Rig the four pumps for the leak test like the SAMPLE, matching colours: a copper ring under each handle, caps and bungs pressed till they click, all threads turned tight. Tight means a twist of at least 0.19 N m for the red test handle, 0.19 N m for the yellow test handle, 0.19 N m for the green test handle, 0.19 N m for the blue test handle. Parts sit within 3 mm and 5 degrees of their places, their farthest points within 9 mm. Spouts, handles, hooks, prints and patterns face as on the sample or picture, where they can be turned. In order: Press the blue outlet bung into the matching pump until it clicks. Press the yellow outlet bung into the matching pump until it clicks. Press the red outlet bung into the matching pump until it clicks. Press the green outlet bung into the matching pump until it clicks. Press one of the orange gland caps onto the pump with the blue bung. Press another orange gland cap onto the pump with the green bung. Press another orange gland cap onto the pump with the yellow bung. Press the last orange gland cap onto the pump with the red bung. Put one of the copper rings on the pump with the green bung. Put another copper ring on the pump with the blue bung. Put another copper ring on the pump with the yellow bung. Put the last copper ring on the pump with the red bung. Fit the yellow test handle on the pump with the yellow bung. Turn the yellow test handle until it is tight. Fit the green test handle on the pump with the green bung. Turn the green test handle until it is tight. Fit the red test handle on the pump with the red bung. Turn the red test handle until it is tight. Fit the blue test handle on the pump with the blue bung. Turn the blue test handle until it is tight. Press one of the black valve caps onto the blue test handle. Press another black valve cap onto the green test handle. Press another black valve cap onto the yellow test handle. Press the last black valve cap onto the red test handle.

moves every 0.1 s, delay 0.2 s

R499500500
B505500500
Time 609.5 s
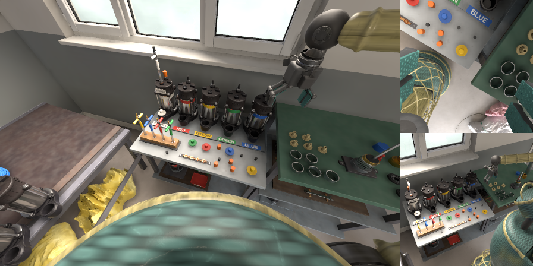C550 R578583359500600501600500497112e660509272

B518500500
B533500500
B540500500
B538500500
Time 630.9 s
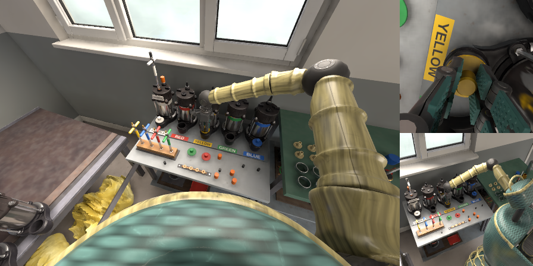C550 R506674410500600500529500596020e596558356

R500518500
hold
R500514500
R500506500
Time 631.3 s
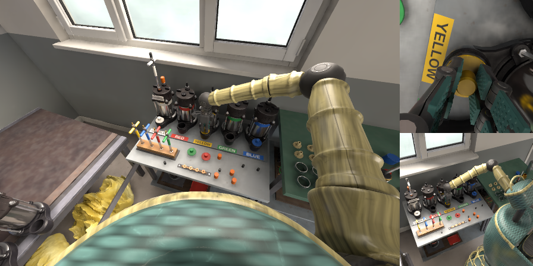C550 R506677411500600500529500596020e596561357

R500501500
hold
hold
R499500500
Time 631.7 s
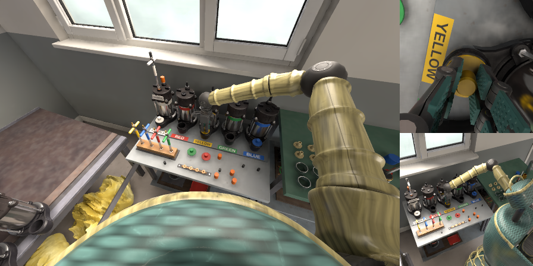C550 R506676410500600500529500596020e596559356

R499500500500499500516
hold
hold
hold
hold
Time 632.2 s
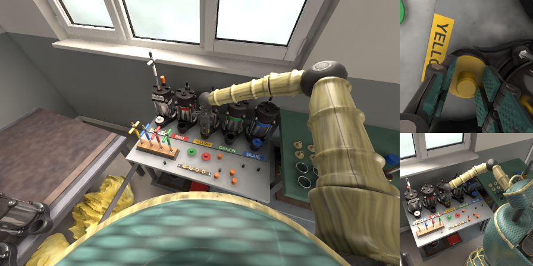C550 R506677410500600500529500596036e596559356

hold
R500493500
R500485499500500500508e504494498
R498479493e506491497
R495480484
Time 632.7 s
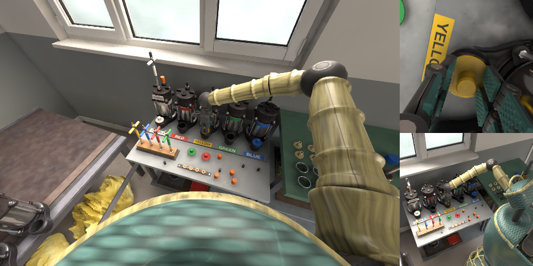C550 R506676410500600500529500596036e596559356

R493483471
R494488459e509484494
R499497450e513489493
R504507447e512495494
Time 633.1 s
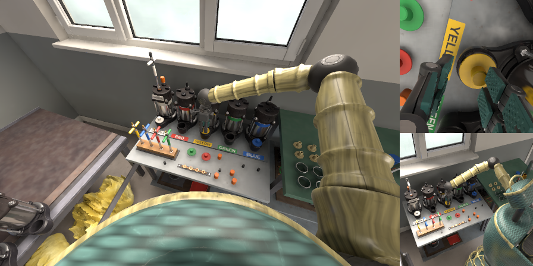C550 R504668403500600500529500596044e599553354

R507516448e511499495
R509523453e512506496
R509527462e507513499
R507526474e502514501
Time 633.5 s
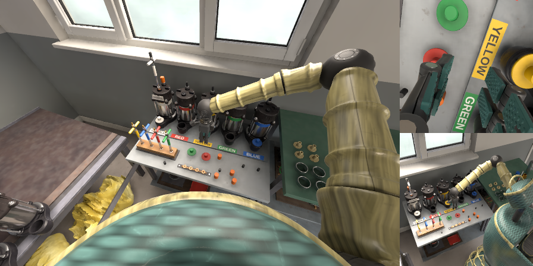C550 R505670382500600501528499596044e604549351

R503521486e499512502
R501516493e498510502
R500508498e500506501
R500503499e501503500
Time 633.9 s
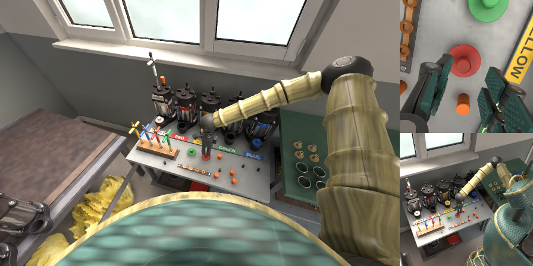C550 R508680369500600500529500596044e606554351

hold
hold
R498505500
R496511500
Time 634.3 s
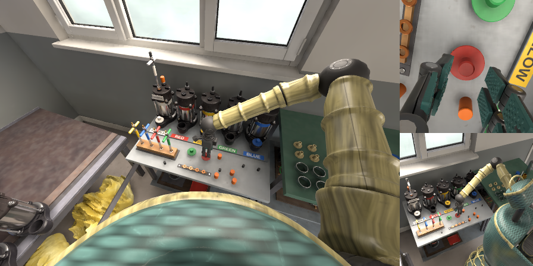C550 R508682369500600500529500596044e606556351

R496517500
R497521500
R499519500e496516503
R500513500
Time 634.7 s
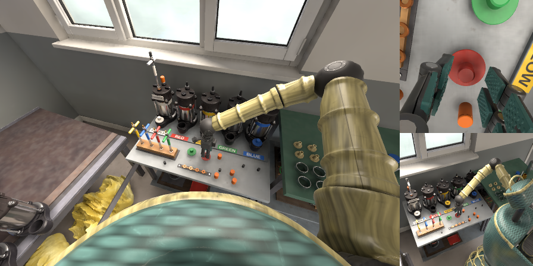C550 R507687369500600500529500596044e604558353

R500507499
hold
hold
R500499500500501500468
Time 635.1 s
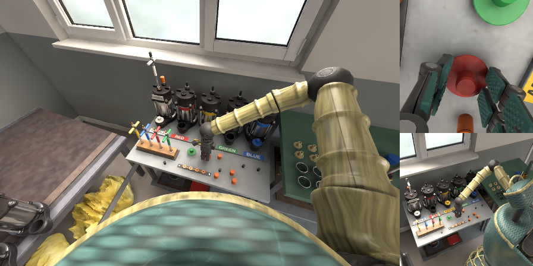C550 R507693369500600500529500596044e602563354

hold
R500500500
hold
hold
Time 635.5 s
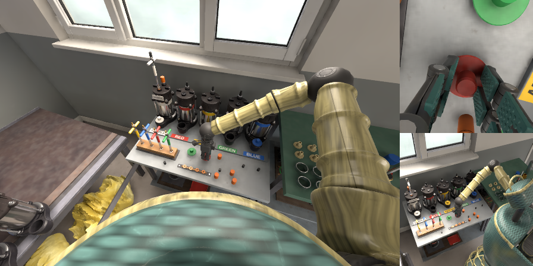C550 R507693369500600500529500596021e602563354

hold
R500491500
R499481501
R494470507e500482498
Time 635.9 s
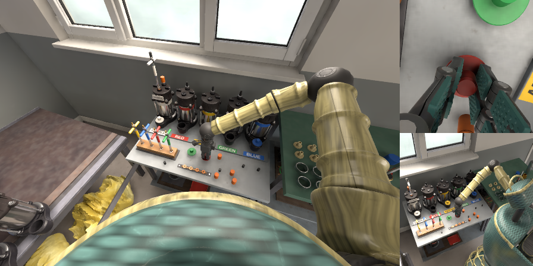C550 R507693369500600500529500596020e602563354

R487464514e497481499
R476463527e484483504
R467468537e472489509
R461475543e467495511
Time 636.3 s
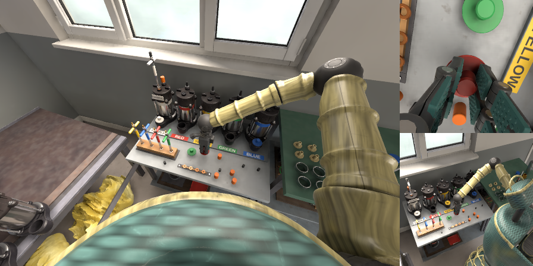C550 R503679373500600500529500596020e602556353

R459481545e463501512
R459484547e460505512
R458486548e456507512
R457489548e455512511
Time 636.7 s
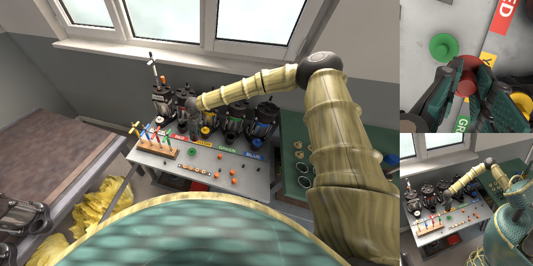C550 R487669392500600499529501596020e589553357

R458492546e455513509
R463499541e456514507
R470503535e462515505
R480508523e473514503
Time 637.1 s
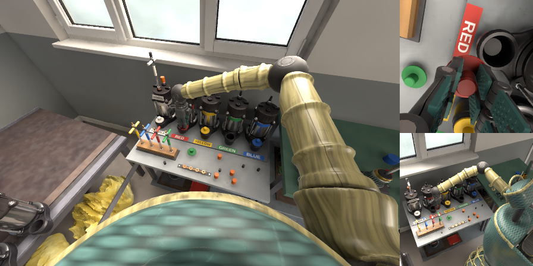C550 R469665412500600499529501596020e570558362

R490511513e484512502
R497509505
hold
hold
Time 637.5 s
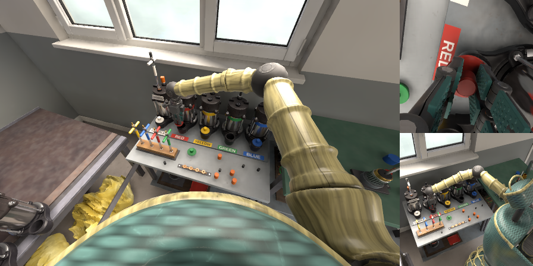C550 R461669420500600499529501596020e557564364

hold
hold
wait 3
R506504503
R511508505
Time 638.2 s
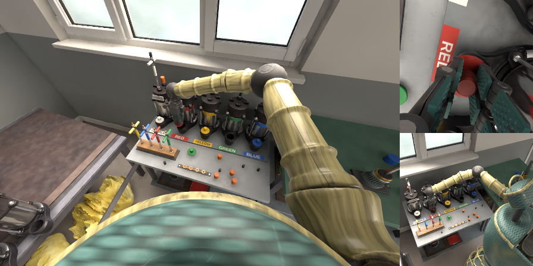C550 R461669421500600500529500596020e557565364

R510509505
R506508503
R503508501
R501509500
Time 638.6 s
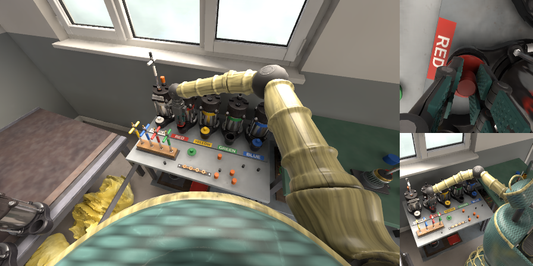C550 R464671422500600500529500596020e559566364

R500512499
R500514499
R500515500e499514501
R500517500
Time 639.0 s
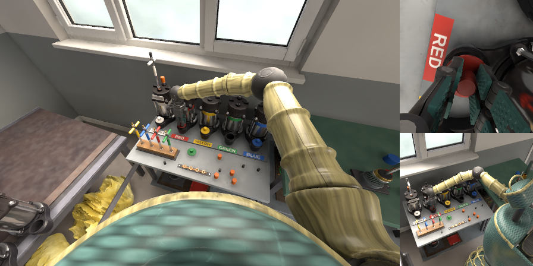C550 R465676423500600500529500596020e558568364

R500518500
R500517500
R500510500
R501503500
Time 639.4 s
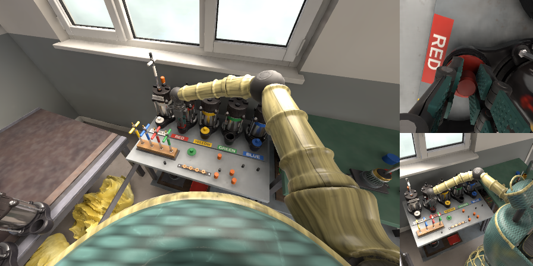C550 R465677424500600500529500596020e558571365

R501501500
hold
R500501500
hold
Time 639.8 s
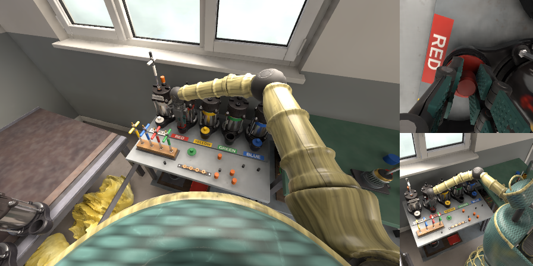C550 R465677423500600500529500596020e558569364

hold
hold
R500500500500500499516
hold
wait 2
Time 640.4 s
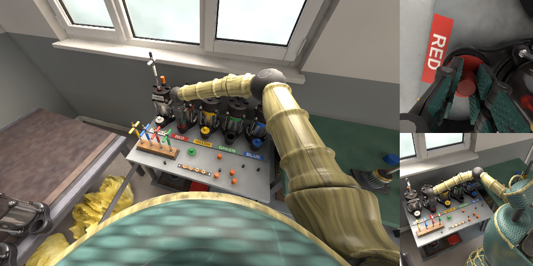C550 R465677423500600500529500596025e558569364

hold
hold
R500492500
R500483499500500500508e504492500
R500473499e507486499
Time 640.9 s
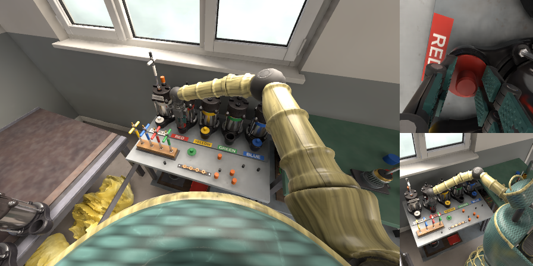C550 R465677423500600500529500596036e558569364

R501469497e509481498
R505471490e513480498
R509479480
R515492467
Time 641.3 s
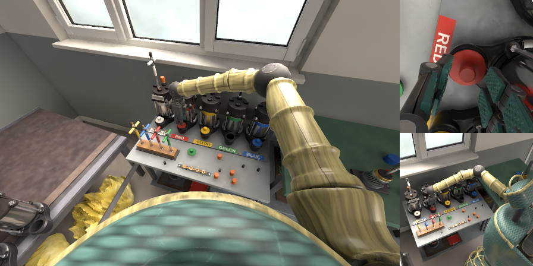C550 R465667422500600500529500596044e560563363

R520504456e531487495
R523514450e532495495
R523520448e529498495
R522525449e525500495
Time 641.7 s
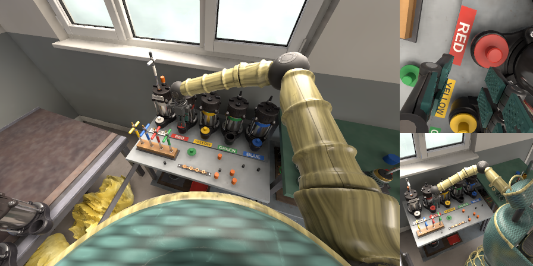C550 R470662412501600501529499596044e571555362

R521527452e521503496
R518528459e517506497
R514526469
R509523481
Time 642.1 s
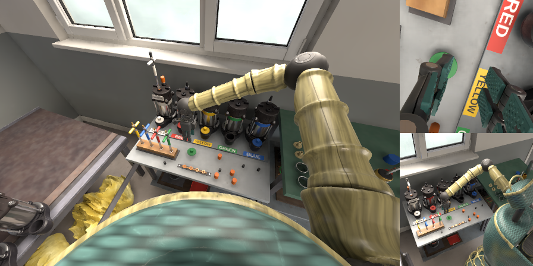C550 R481672387500600501529499596044e582555360

R503516491
R501509496
hold
hold
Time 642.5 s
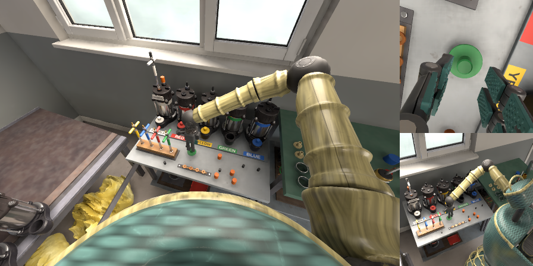C550 R485682378500600500529499596044e584558359

hold
hold
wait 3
R497505500
R494511500e497511502
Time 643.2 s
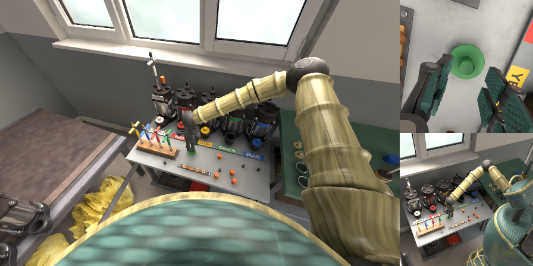C550 R485682378500600500529500596044e584558360

R495518500
R497521500
R499519500
R500513500
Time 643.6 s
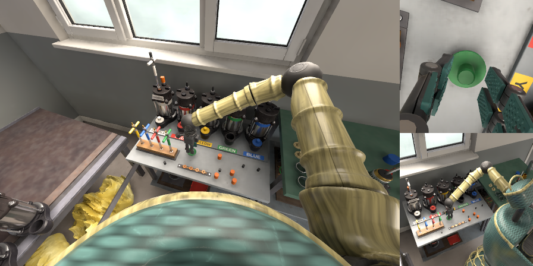C550 R484688378501600500529500596044e582562360

R501507500
hold
hold
R499500499500499500468
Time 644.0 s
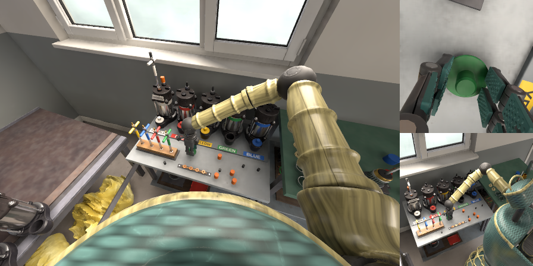C550 R483693378500600500529500596044e580565361

hold
R500500500
hold
hold
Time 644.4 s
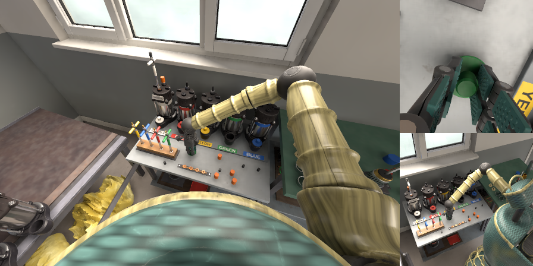C550 R483693378500600500528500596021e580565361

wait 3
R500491500e504498499
R501482500
R507471500
R514463500e520476493
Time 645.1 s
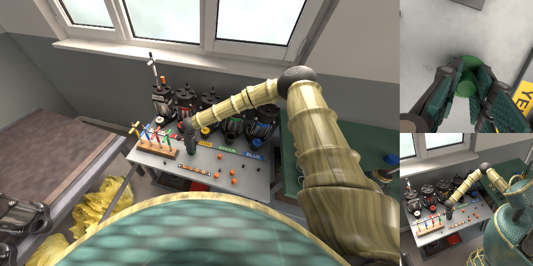C550 R483692378500600500529500596020e581565361

R529461502e536473487
R544465503e547474482
R554472503e553479478
R557478504499500500500e551483476
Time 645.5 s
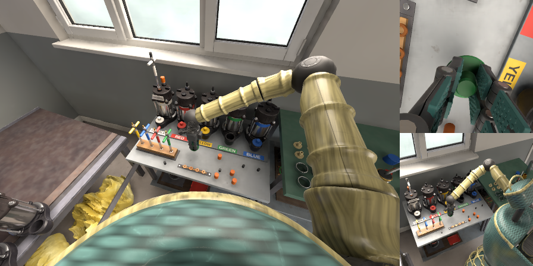C550 R488680378500600501529499596020e590555357

R559483506e552487473
R559487508e549490472
R559492513e544495473
R555497519e535499477
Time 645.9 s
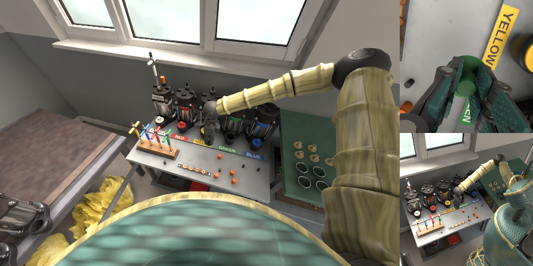C550 R511668380500600500529500596020e613547347

R544503525e523504485
R532507528e512507493
R518509523e503509500
R509507517
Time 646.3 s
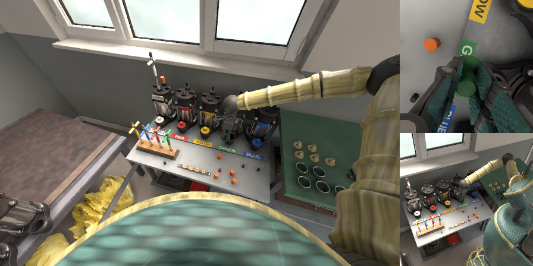C550 R538665388499600500529501596020e628547337

R503504508
R500501502
hold
hold
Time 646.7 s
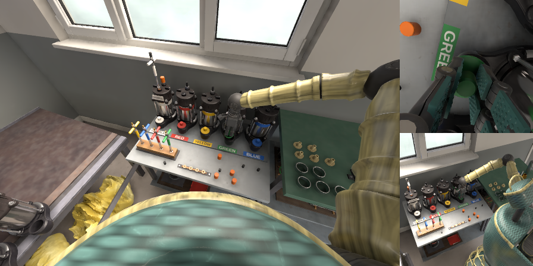C550 R543669396500600499529500596020e629550337

R505504503
R510508505
R509509504
R506508503
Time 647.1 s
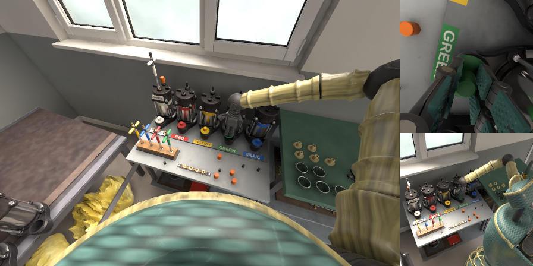C550 R544669396500600500529500596020e629550337

R502507502
R500508501
R499511500e499508502
R500514499
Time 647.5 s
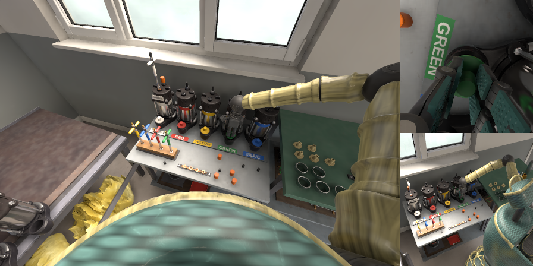C550 R547673398500600500529500596020e630552337

R500516500
R500516500
R500517500
R500516500
